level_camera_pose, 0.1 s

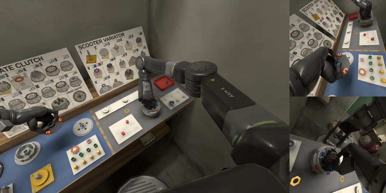R 14 580 435, -10 99 -1, 18 0 -98, 10, tips 16 29 124, 16 63 126, 7 45 63, -10 42 56, -22 42 51. L -400 509 261, 21 97 -8, -34 0 -94, 11, tips 18 -29 107, 18 -65 109, 6 -46 62, -10 -43 56, -22 -42 51. Base. Head -15 50. Camera 665, 0 77 64, 100 0 0
R503645359490599499518500402010t500500500i500500500m500500500r500500500l500500500 L400627315521597492466500406011t500500500i500500500m500500500r500500500l500500500 B500500500 E500500

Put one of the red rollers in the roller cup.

R503643359490599499518500402013t497497501m500500501r499500501l500500501 L400627315521597492466500406000t501490495i501510496r500501500l501501501
